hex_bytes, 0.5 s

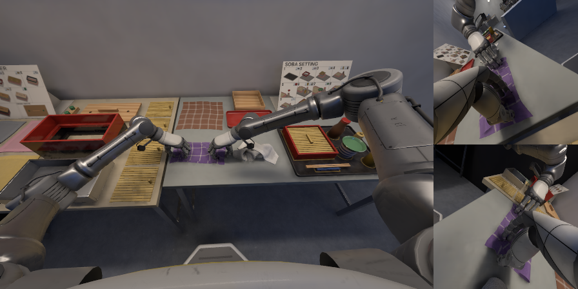R 19 615 437, -5 100 0, -100 -5 -5, 42, tips 14 22 134, 25 80 135, 6 80 135, -11 80 132. L -187 616 440, 6 100 1, -100 6 -5, 42, tips 14 -22 134, 25 -80 135, 6 -79 135, -11 -80 131. Base. Head -3 50. Camera 1454, 0 77 64, 100 0 0

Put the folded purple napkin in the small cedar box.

7D48256D88248078009918008008008008008008008008008008008008007F56FA7C2802801991800800800800800800800800800800800800800800800800800
